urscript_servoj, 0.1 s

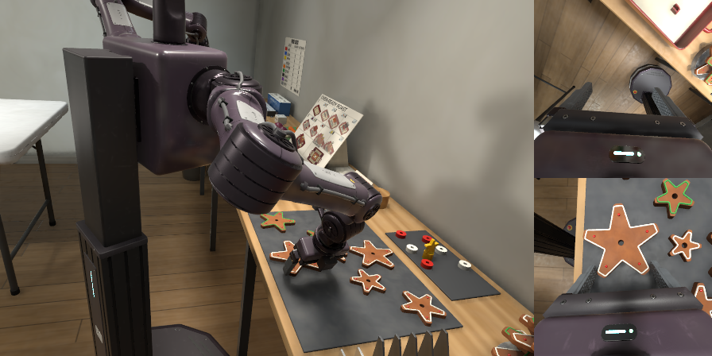R joints 91 128 -119 128 -58 9 -162, 215 -362 26, 18 44 -88, 93 -37 0, 98. L joints -2 129 2 116 -70 34 127, 384 402 255, 0 0 -100, 5 -100 0, 110. Torso joints 766. Base. Camera -368 -758 555, 66 64 -40, 72 -68 10
servoj([1.5802, 2.2267, -2.0806, 2.2299, -1.0099, 0.1635, -2.8303]) # right
rq_move(29) # right
servoj([-0.0341, 2.2509, 0.0415, 2.0288, -1.2268, 0.5966, 2.2085]) # left
rq_move(0) # left
set_torso([0.766])
set_base([0.000, 0.000, 0.0000])

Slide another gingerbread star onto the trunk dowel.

servoj([1.5848, 2.2454, -1.9727, 2.2854, -1.0998, 0.2010, -2.7802]) # right
rq_move(40) # right
servoj([-0.0329, 2.2524, 0.0420, 2.0277, -1.2281, 0.5992, 2.2072]) # left
set_torso([0.765])
set_base([0.000, 0.000, -0.0002])
